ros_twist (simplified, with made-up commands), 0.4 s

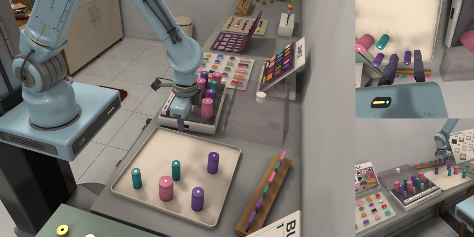R 494 46 139, 0 0 -100, -7 100 0, 36. Camera 692 -574 633, -26 75 -61, 94 33 0

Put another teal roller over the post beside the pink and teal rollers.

twist: {linear: {x: 0.022, y: -0.199, z: -0.077}, angular: {x: 0.00, y: 0.00, z: 0.00}}
gripper: {position: 0.036}
